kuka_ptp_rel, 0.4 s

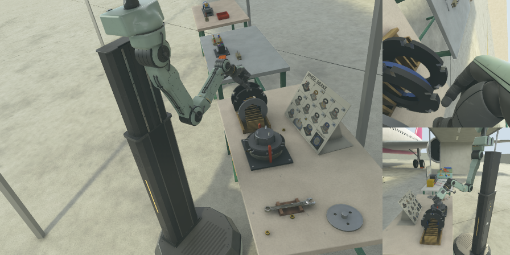R joints -92 13 104 -7 -69 -44, 103 615 264, 52 30 -80, -53 85 -3, 10, tips 20 35 149, 21 77 150, 8 52 89, -13 48 80. Torso joints 836. Base. Camera 1037 -761 1156, -61 56 -56, 75 63 -19

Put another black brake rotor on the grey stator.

PTP_REL {A1 1.73, A2 0.31, A3 -2.59, A4 10.77, A5 6.54, A6 -13.52}
GRIP(10.1)
